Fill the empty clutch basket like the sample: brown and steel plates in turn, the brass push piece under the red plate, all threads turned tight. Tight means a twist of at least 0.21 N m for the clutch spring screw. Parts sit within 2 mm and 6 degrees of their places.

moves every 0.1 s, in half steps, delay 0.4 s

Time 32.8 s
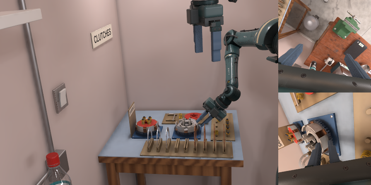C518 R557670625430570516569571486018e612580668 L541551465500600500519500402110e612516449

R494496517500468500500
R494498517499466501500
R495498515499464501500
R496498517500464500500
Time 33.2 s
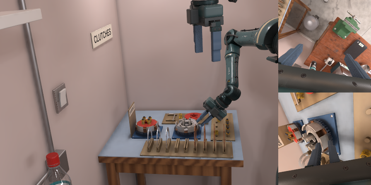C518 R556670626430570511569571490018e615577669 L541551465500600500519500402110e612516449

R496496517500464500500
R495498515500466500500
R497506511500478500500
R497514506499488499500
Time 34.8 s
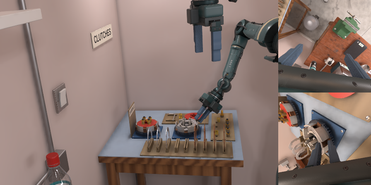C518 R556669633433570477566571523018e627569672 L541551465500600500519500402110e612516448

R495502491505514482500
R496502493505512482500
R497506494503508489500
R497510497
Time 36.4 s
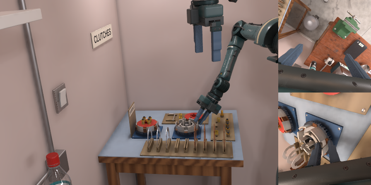C518 R555672632440579487577561518018e622570671 L541551465500600500519500402110e612516448

hold
hold
hold
R499478499500500497500
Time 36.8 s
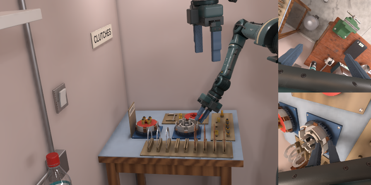C518 R556669632441579487577561518018e625569672 L541551465500600500519500402110e612516448

R497458494500502497503
R493460474501508489500e496482498 Le500500500
R487470453501516477500e471502494
R485476433500520470500
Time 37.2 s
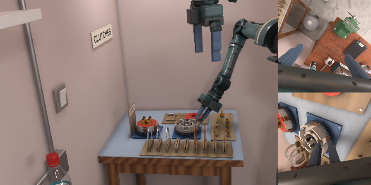C518 R556668632441580487578560518018e625568672 L541551465500600500519499402110e612516448

R480474415499524463500
R478470398499526457500
R478470393499526457500
R478474396501526459500
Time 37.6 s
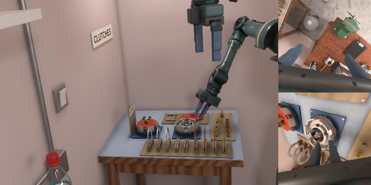C518 R553660623452587493587549510021e621568671 L541551465500600500519499402110e612516448

R481478401500524462500
R486486416502522469500
R490492439501516477500
R495496462501510486500e461510463
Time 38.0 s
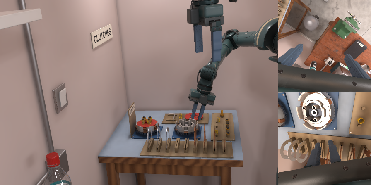C518 R548654600480598498598520491021e600586662 L541551465500600499519499402110e612516448

R498500483
hold
R499502501500500500500
hold
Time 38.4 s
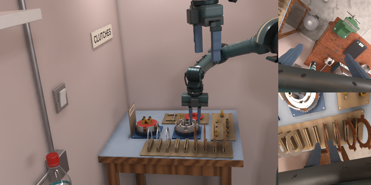C518 R546651585498600500598502479021e586593650 L541551465500600500519499402110e612516448

R500500500
R500504500
R500516500
R500526500
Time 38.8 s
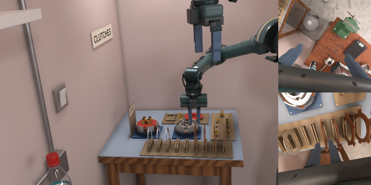C518 R545652585499600500598501478021e585593649 L541551465500600500518499402110e612516448

R500526500
R501520501
R500512500
R500506500499500499479
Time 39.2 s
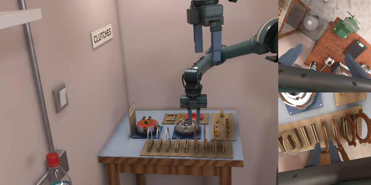C518 R545655585499600500598501478021e585594649 L541551465500600500519500402110e612516448

hold
hold
R500500500
hold
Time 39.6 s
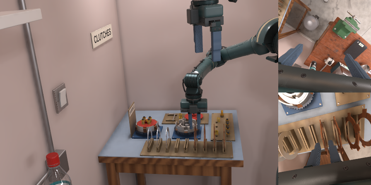C518 R546658585499600500598501478018e585596648 L541551465500600500519500402110e612516448

hold
R500494500
R500472500
R500452506503500506500
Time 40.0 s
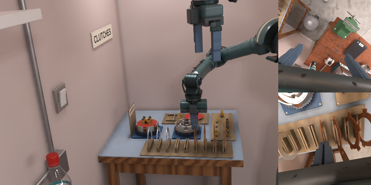C518 R545658585499600500598500478002e585596648 L541551465500600500519500402110e612516448

R498452521506500524500
R498466537509500540500
R500480548510500550500
R502492552512500554500
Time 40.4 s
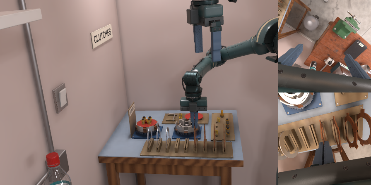C518 R546652585498600500598502479002e585594649 L541551465500600500519500402110e612516448

R502498555513500556500
R503502557513500556500
R505508563511500557500
R507514567511500557500
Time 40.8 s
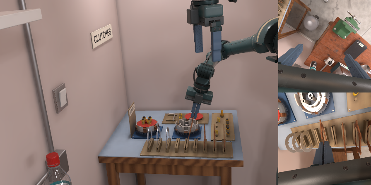C518 R546647597458590509588543481001e596588659 L541551465500600500518500402110e612516448

R508518566512500554500
R509520567512500554500
R512522564512500552500
R514524557510498547500
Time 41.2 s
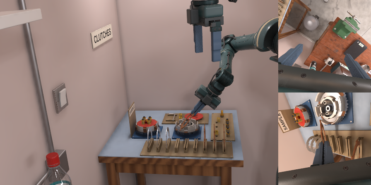C518 R547649609429568516567573485001e609585666 L541551465500600500519500402110e612516448

R512518540507498534500
R509510524505500523500
R502504511502500511500
hold
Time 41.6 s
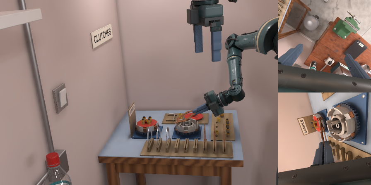C518 R550655623409536520535593493001e614587667 L541551465500600500519500402110e612516448

hold
R500498500
hold
R500504500
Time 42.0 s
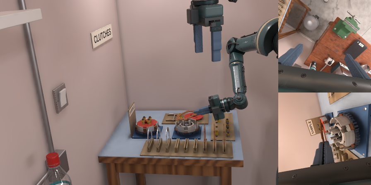C518 R551656626405526520525597495001e614589667 L541551465500600500519500402110e612516448

R500518500501500504500
R499532499501500507500
R499534499
R500528500501500501500e489522488
R500522500501500501500
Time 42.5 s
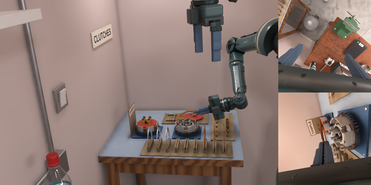C518 R551658626405524520524597496001e614591666 L541551465500600500519500402110e612516448

R500518500500500500510
R500512500500500500507
R500504500
hold
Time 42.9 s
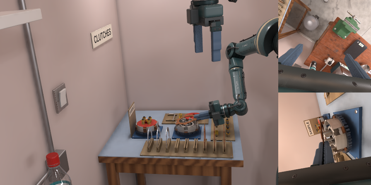C518 R551664626405522520522598497001e612596664 L541551465500600500519500402110e612516448

hold
hold
hold
hold
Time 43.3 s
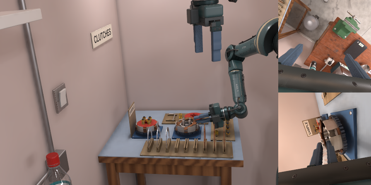C518 R551666626405522520521598497011e612597663 L541551465500600500519500402110e612516448

R503500500499500496500
R514500498495500483500
R524498497493500469510
R516498499492500453500
R501500501490500444500
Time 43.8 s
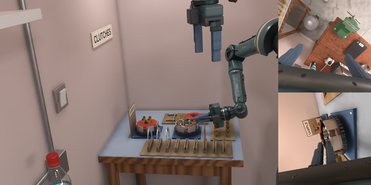C518 R551666626405523520523597496007e612597664 L541551465500600500519500402110e612516448

R496502498488500446500
R499508499491500454500
R501520499493500474500
R503530500
